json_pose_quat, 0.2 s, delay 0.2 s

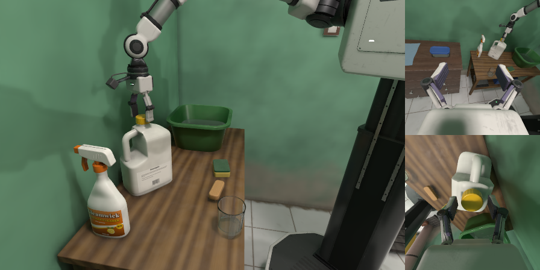R 601 -514 273, 0 0 -100, 32 -95 0, 64. L 545 278 524, 51 -81 -28, -82 -56 14, 96. Camera 849 184 517, -53 -74 -40, -82 58 2
{"right": {"position": [0.601, -0.514, 0.273], "rotation": [0.001, 0.987, 0.162, 0.001], "gripper": 0.064}, "left": {"position": [0.545, 0.278, 0.524], "rotation": [0.329, 0.725, -0.334, 0.504], "gripper": 0.096}}

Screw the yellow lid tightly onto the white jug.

{"right": {"position": [0.575, -0.501, 0.337], "rotation": [0.000, 0.987, 0.162, 0.001], "gripper": 0.096}, "left": {"rotation": [0.329, 0.725, -0.334, 0.505]}}
